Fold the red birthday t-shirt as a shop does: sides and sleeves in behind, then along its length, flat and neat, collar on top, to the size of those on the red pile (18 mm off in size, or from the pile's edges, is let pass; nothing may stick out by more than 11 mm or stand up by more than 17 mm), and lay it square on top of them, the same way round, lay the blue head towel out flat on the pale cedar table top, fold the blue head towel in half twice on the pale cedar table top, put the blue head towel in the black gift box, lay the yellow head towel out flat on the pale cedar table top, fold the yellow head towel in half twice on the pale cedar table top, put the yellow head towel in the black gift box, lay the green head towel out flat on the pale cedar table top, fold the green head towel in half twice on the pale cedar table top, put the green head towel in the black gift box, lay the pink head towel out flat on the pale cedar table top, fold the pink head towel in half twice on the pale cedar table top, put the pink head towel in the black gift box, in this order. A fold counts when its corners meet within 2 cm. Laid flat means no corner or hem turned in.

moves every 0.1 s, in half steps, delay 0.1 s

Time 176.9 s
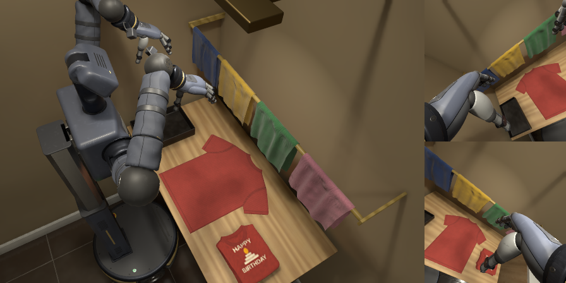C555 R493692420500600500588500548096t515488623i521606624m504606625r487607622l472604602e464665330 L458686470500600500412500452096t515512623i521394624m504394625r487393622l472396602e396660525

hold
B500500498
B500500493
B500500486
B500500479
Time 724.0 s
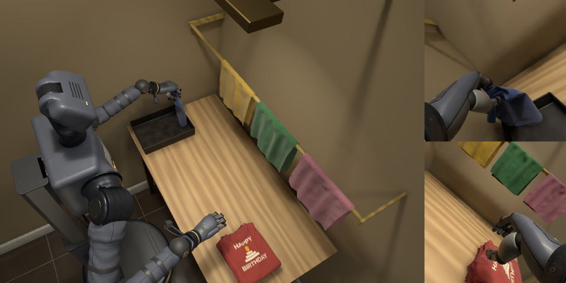C555 R514817368537587534564450558044t515517624i521576625m504576625r487576622l472579610e426777281 L467817545533593517418537457000t516457623i522442626m504442625r488448622l472446609e368795481

L482520492
L476516489
L474514486
L474512486
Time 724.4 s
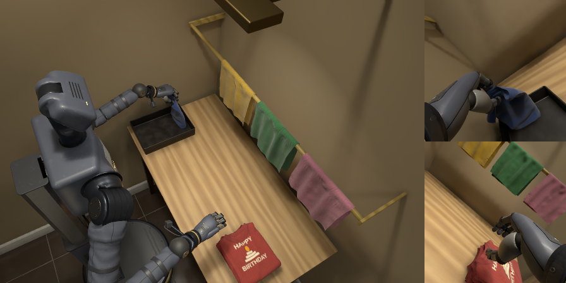C555 R514817368537587534564450558044t515517624i521576625m504576625r487576622l472579610e426777281 L462822543533593518418537457000t516457623i522442626m504442625r488448622l472446609e363796477

L474514486
L475516486
L476518489
L478520490
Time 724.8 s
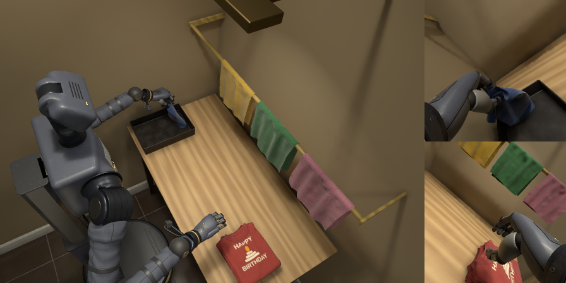C555 R514817368537587534564450558044t515517624i521576625m504576625r487576622l472579610e426777281 L457825540533593517418537457000t516457623i522442626m504442625r488448622l472446609e357796474

L478522490
L479522488
L481522489
L481524489
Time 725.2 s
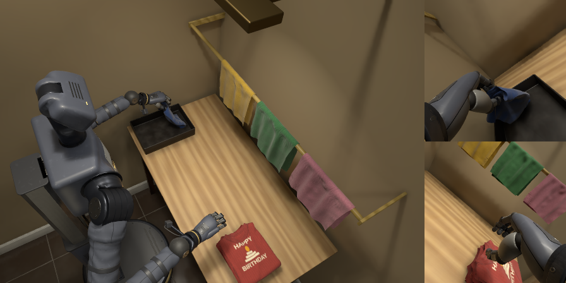C555 R514817368537587534564450558044t515517624i521576625m504576625r487576622l472579610e426777281 L453829538533593517418537457000t516457623i522442626m504442625r488448622l472446609e354795472

L480524491
L481524489
L481524489
L479524488
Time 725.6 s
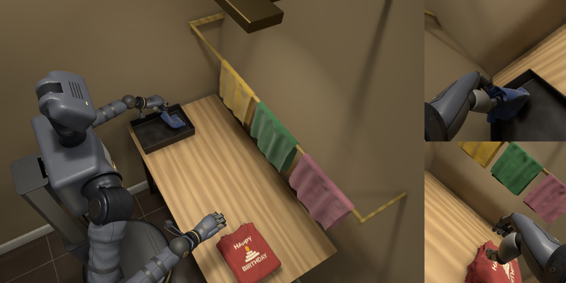C555 R514817368537587534564450558044t515517624i521576625m504576625r487576622l472579610e426777281 L449834535533593517418537457000t516457623i522442626m504442625r488448622l472446609e350795470

L478522490
L480522491501500498500
L480522491
L480524491501500498500
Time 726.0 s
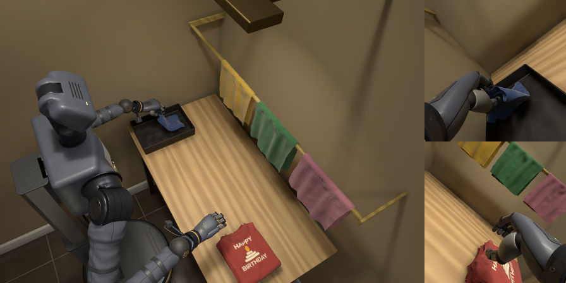C555 R514817368537587534564450558044t515517624i521576625m504576625r487576622l472579610e426777281 L445839533534592518418538457000t516457623i522442626m504442625r488448622l472446609e346794468

L480524491501500498500
L481524489e485496489
L481522489501500498500
L481524489
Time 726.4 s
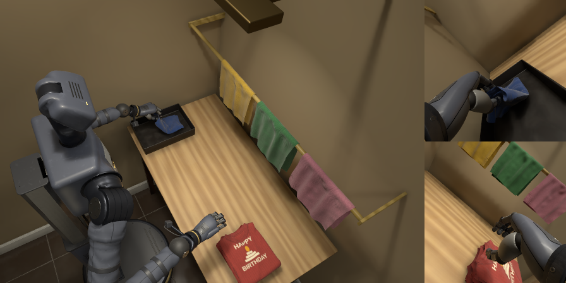C555 R514817368537587534564450558044t515517624i521576625m504576625r487576622l472579610e426777281 L440845531535592518419539457000t516457623i522442626m504442625r488448622l472446609e341792466

L480524491501500498500
L478524490501500498500
L481522489501500498500
L481522489502500496500
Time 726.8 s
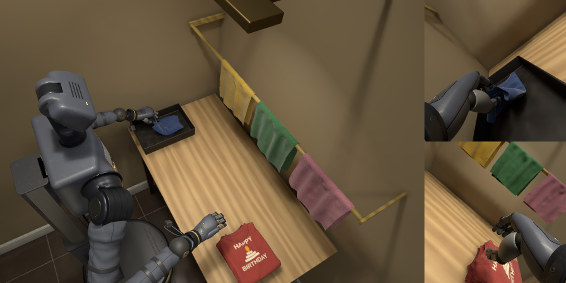C555 R514817368537587534564450558044t515517624i521576625m504576625r487576622l472579610e426777281 L436849529536591519419541457000t516457623i522442626m504442625r488448622l472446609e338790467

L481522489502500496500
L483520490502500496500
L485518493
L488514497
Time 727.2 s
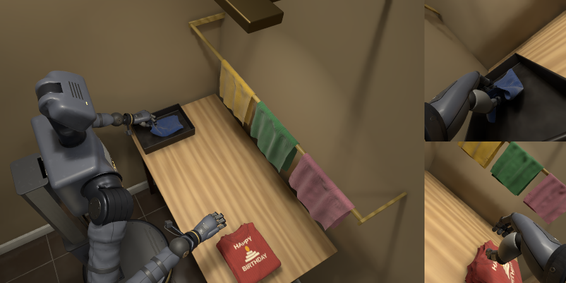C555 R514817368537587534564450558044t515517624i521576625m504576625r487576622l472579610e426777281 L433854526538590520420543458000t516457623i522442626m504442625r488448622l472446609e334784472

L493510497
L495504496
hold
hold
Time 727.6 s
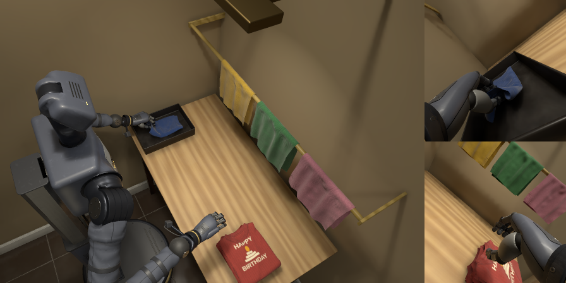C555 R514817368537587534564450558044t515517624i521576625m504576625r487576622l472579610e426777281 L431855526538590520420543458000t516457623i522442626m504442625r488448622l472446609e332781477

hold
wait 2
L498502499
L496502498498500504500
L495502497497500507500
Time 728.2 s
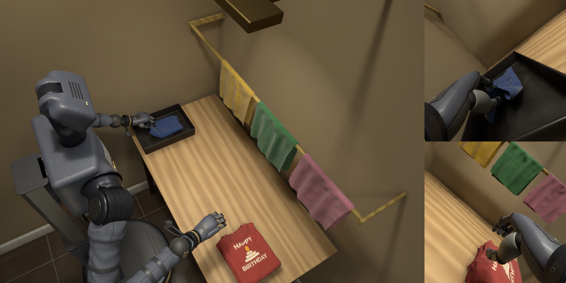C555 R514817368537587534564450558044t515517624i521576625m504576625r487576622l472579610e426777281 L431856526538590520420543458000t516457623i522442626m504442625r488448622l472446609e332782475

L492504494496500509500
L488506492495500511500e512534442
L485508493494500513500e516534441
L487510494494500513500
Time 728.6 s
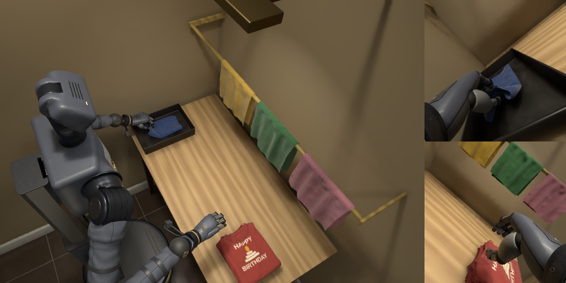C555 R514817368537587534564450558044t515517624i521576625m504576625r487576622l472579610e426777281 L429857524532593517418537457000t516457623i522442626m504442625r488448622l472446609e334787467

L488510497493498515500
L490508498493498515500
L493508497495500511500
L495506497497500507500
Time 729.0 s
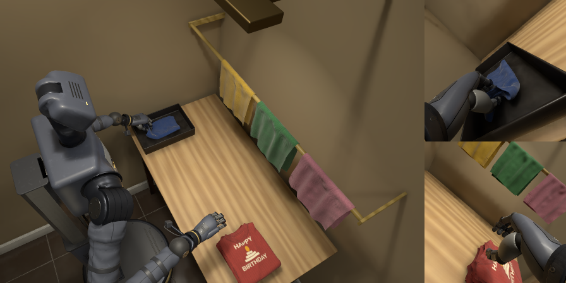C555 R514817368537587534564450558044t515517624i521576625m504576625r487576622l472579610e426777281 L426859523523597512415526455000t516457623i522442626m504442625r488448622l472446609e337792459

L496504498497500505500
L498502499498500504500
hold
hold
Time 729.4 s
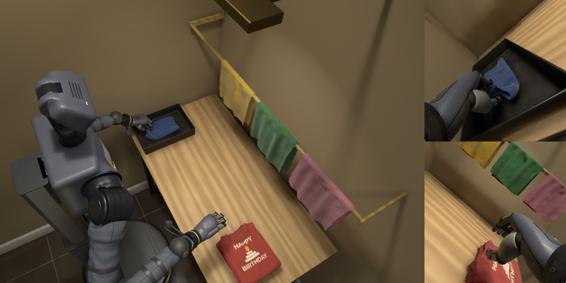C555 R514817368537587534564450558044t515517624i521576625m504576625r487576622l472579610e426777281 L425860523519598510414521454000t516458623i522442626m504442625r488448622l472446609e338792459

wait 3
L502500501497500501500t500492497i499508497m501503499r500499500l500499500
Lt499502500i499503499m501500500r499494500l500495500
L502498501498500504500t499508501i499499499m500498500r500492500l500494500
L502498501498500504500t499510501i500497500m500496500r500492500l500494500
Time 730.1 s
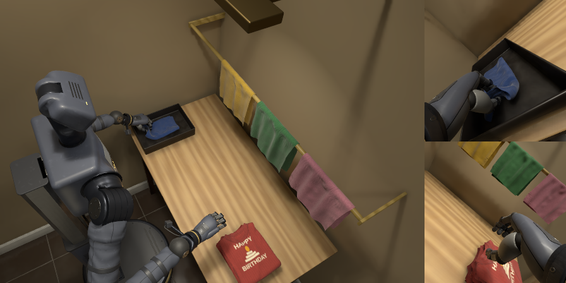C555 R514817368537587534564450558044t515517624i521576625m504576625r487576622l472579610e426777281 L425860523518598509413520454002t516459623i521442625m504442625r487445622l472443609e339793459

L502496501498500504500t499511501i500494500m500495500r500494500l500493500
L500496500498500504500t500506500r500495500
L502494501t500504500i500496500m500496500r500495500l500494500
L502494501498500504500t500503500i500496500m500496500r500495500l500495500
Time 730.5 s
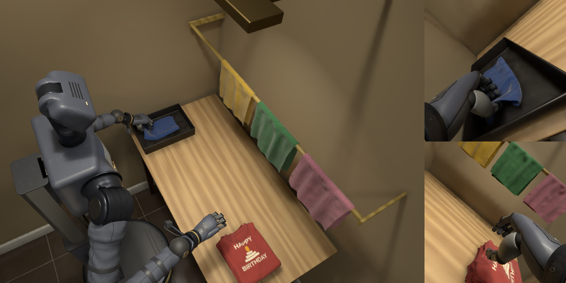C555 R514817368537587534564450558044t515517624i521576625m504576625r487576622l472579610e426777281 L425859523515599508413517454018t515470624i521437625m504437625r488437622l472435609e339793459

L500494500t500504500i500496500m500495500r500496500l500495500
L498494499498500504500t500504500i500496500m500496500r500496500l500496500
L495492497498500504500t500504500i500496500m500496500r500496500l500496500
L495488497496500503500t500504500i500496500m500496500r500496500l500496500
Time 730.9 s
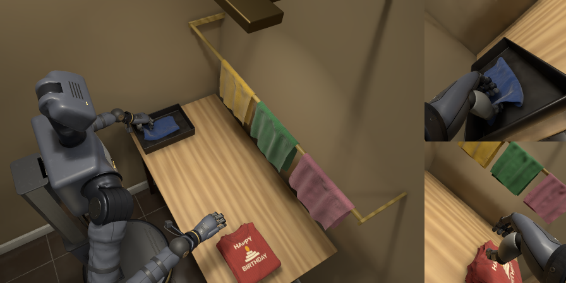C555 R514817368537587534564450558044t515517624i521576625m504576625r487576622l472579610e426777281 L425858523512599507413514454027t515474624i521432625m504432625r488431622l472429609e340793459

L497488496
L496486498499500502500i500498500
L496484498r500499500
L496480498t500501500
